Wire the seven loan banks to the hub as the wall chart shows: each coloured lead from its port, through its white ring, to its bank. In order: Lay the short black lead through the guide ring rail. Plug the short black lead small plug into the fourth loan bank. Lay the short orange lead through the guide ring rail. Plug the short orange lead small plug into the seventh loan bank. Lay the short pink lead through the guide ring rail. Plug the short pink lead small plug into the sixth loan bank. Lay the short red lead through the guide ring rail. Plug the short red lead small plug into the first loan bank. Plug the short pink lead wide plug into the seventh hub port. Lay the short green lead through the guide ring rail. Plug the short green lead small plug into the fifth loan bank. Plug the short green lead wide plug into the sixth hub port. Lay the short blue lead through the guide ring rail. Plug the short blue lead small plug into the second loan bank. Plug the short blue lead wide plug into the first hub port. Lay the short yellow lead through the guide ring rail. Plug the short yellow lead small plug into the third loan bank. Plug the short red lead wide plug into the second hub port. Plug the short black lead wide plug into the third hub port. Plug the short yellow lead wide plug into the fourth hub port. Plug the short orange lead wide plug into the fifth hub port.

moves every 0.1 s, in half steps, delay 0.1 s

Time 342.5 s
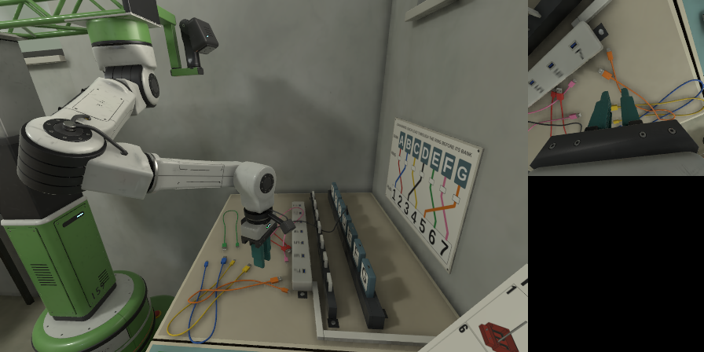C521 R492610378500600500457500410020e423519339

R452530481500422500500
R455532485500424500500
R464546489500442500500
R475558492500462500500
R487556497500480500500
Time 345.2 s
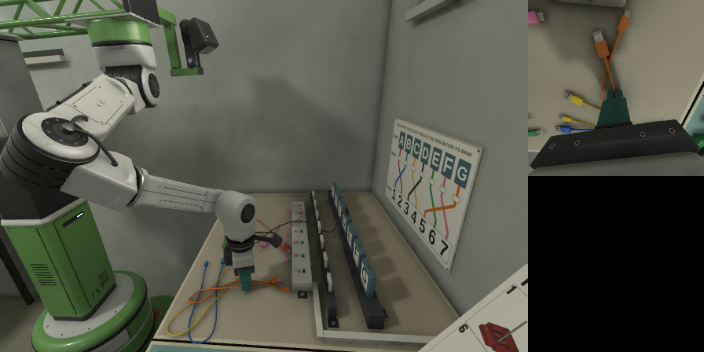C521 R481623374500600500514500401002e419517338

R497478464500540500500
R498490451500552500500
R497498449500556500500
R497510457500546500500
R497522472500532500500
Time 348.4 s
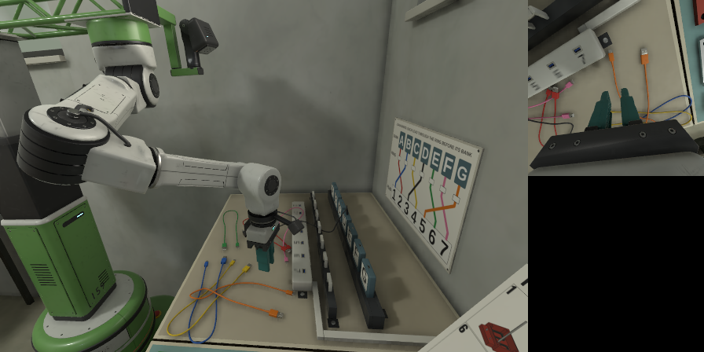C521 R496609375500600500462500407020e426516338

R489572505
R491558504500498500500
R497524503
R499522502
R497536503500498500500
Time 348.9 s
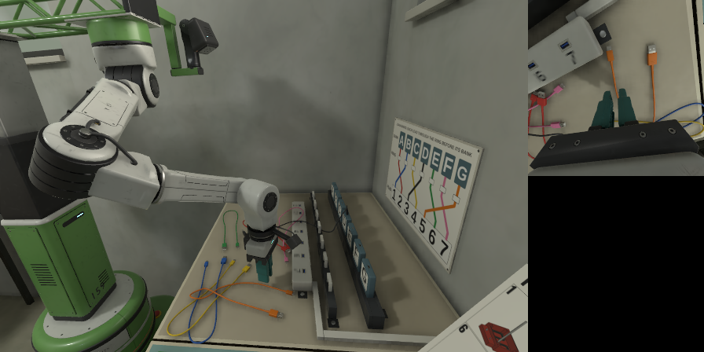C521 R494620376500600500464500407013e426524341

R496538501
R498528500
R500514500
hold
hold
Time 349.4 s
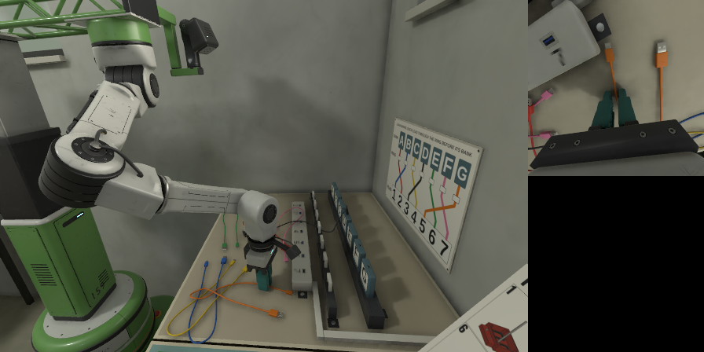C521 R494627376500600500464500407013e427527342

hold
R498500500500500500487
hold
hold
R500498500
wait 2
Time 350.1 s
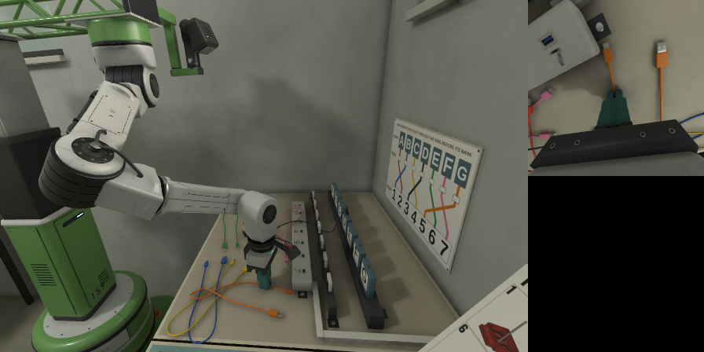C521 R494627376500600500464500407002e427527342

hold
hold
R502468500500498498500
R507438494499492496500e488464487
R526426475497478486500
R548438461495464479500
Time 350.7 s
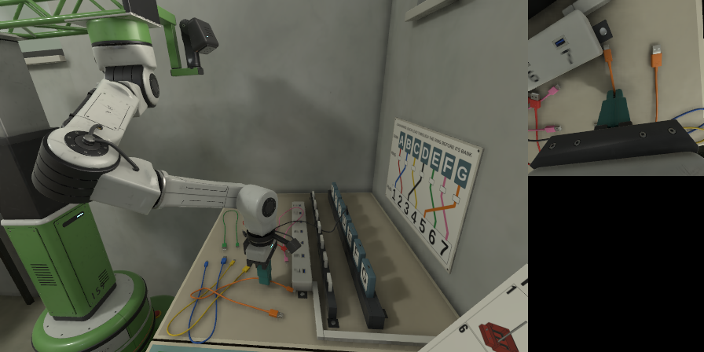C521 R495619375502600499468500405002e425521340

R558472462495466481500
R555506473498476486500
R533518485500488492500
R511508493
hold
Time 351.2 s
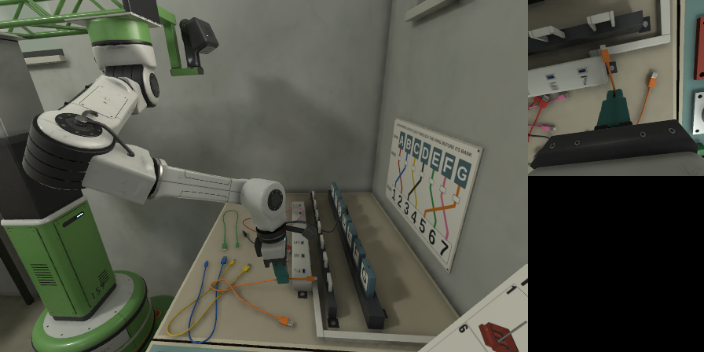C521 R506616368515599499490500401002e427519339

hold
hold
hold
hold
hold
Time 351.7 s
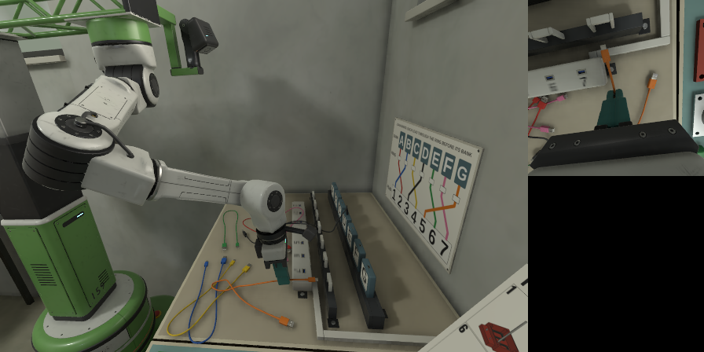C521 R506616368516599499490500401002e427519339

R518504497
R534506495
R544506495
R542502495
R544500495500500498500
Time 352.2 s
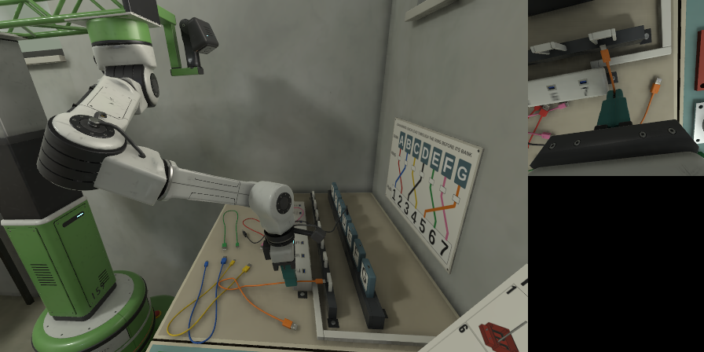C521 R513617367515599499490500401002e434520341

R544500495499500496500
R544500495498500492500
R543500497499500488500
R543500497498500484500
R539500498498500484500
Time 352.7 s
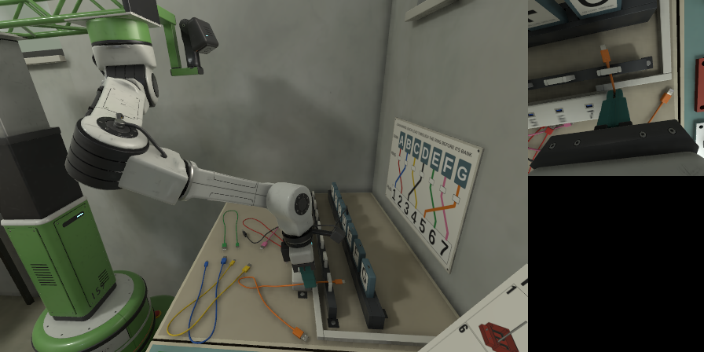C521 R525617366522598498490500401002e439522343

R524500498
R510500499
R502500501500500498500
hold
hold
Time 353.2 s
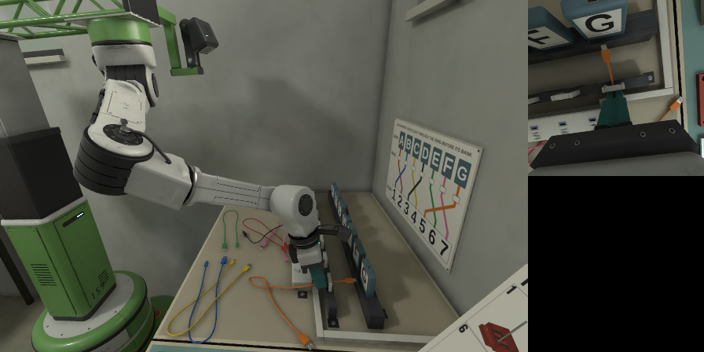C521 R529617365527596497490500401002e439524344

hold
hold
R500498500500500500519
hold
hold
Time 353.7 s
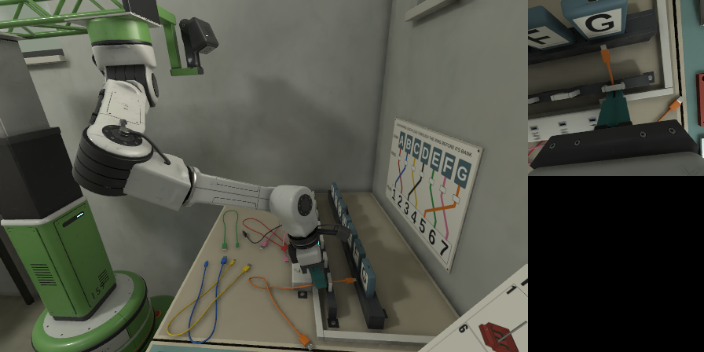C521 R529617365528596497490500401002e439524344

R498500500
hold
hold
hold
hold
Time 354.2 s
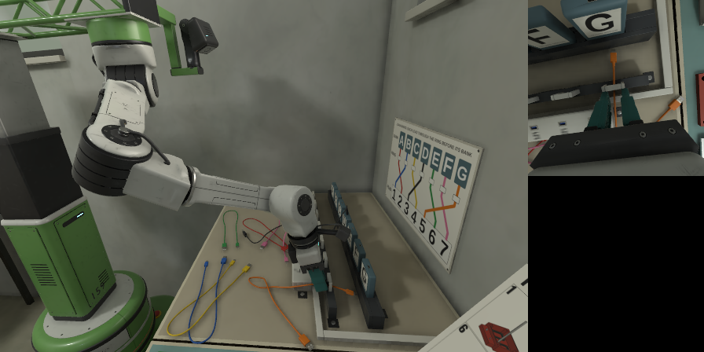C521 R529617365528596497490500401021e439524344

hold
R496464499500506502500
R494432500501514506500
R508440498503534512500
R522474498505556519500
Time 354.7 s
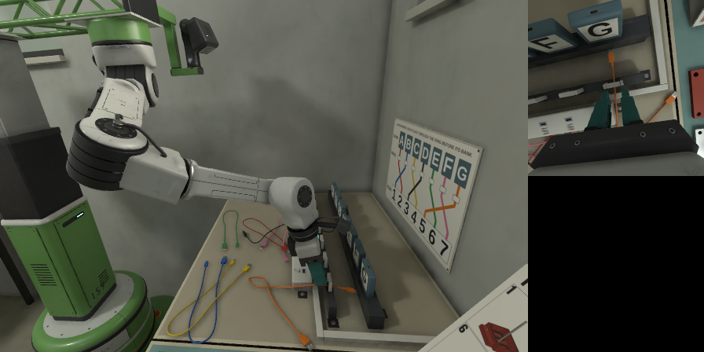C521 R528609365525597496482500402021e440519342

R533494500508566523500
R534496497512568522500
R534498497514568521500
R531498498515564519500
R518500499509540510500
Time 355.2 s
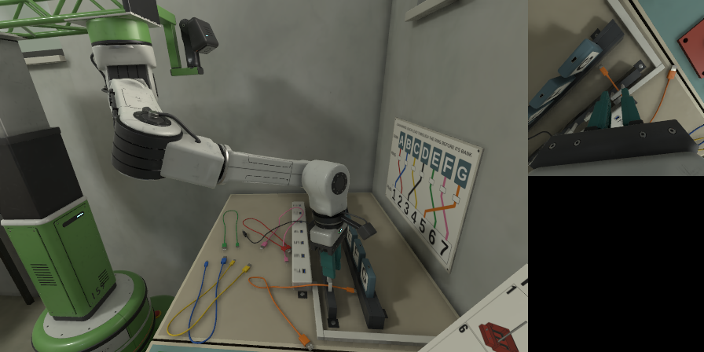C521 R536607365505600496435500424021e453520349

R506498499503516503500
hold
hold
R500500500
R502500500500514500519e500496500
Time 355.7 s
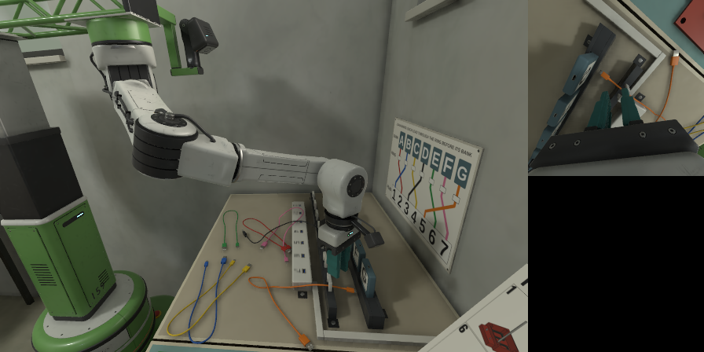C521 R538607365500600500422500438021e457522352

R504500499501544498500
R504498501501566498500
R504498501501572498500e494512501
R504498501501572498500
R504498499500574498500
